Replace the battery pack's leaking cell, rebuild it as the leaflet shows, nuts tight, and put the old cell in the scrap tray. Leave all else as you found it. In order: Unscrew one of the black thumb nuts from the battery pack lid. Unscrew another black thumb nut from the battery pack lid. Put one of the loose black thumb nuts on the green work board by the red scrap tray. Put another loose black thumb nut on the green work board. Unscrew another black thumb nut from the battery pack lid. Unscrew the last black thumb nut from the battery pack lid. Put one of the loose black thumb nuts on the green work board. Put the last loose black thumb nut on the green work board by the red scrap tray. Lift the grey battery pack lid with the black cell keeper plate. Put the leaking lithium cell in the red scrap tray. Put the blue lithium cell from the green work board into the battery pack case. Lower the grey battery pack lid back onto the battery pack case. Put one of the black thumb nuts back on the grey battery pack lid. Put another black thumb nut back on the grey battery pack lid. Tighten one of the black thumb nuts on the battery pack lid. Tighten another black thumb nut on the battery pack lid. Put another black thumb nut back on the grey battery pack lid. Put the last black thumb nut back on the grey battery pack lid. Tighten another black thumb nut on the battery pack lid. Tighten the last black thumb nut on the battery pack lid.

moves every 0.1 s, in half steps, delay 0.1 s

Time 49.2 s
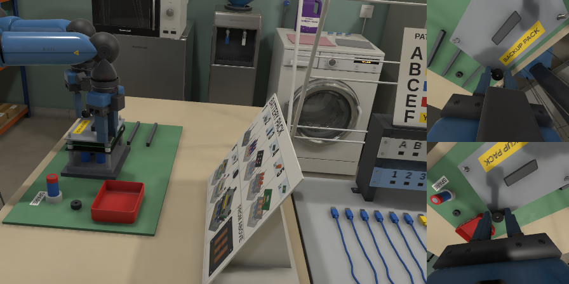C526 R440627501500600500556500583031e363559481 L417627536500600500405500468031e343570567

R500500500502608499500 L500498500500608500500
R500500500502608499500 L498498501500608500500
R499500498500608500500 L500498500499608498500
R497500499500608500500 L500500500499608498500
R500498500500608500500 L500500500502608499500
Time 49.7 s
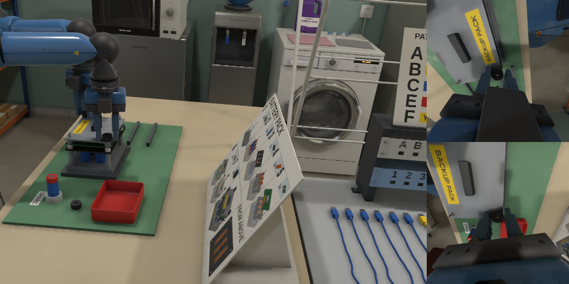C526 R440627501500600500600500505031e363559481 L417627536500600500417500556031e343570567

R500498500500608500500 L498500501502606499500
R500500500500608500500 L500500500500608500500
R498500501500600500500 L500500500500600500500
R500500500500562500500 L500498500500562500500
R500500500500522500500 L500498500500522500500
